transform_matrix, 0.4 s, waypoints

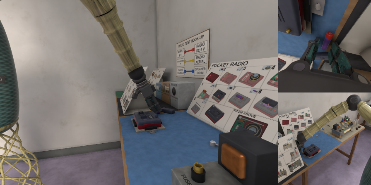R 759 312 30, 41 11 -91, -25 97 0, 36. Camera 755 -439 239, -11 98 -15, 99 10 -5
matrix: -0.877 -0.254 0.408 0.759 -0.229 0.967 0.108 0.312 -0.422 0.002 -0.906 0.030; gripper: 0.036

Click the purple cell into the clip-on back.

matrix: -0.877 -0.253 0.409 0.758 -0.229 0.967 0.108 0.313 -0.423 0.001 -0.906 0.030; gripper: 0.000
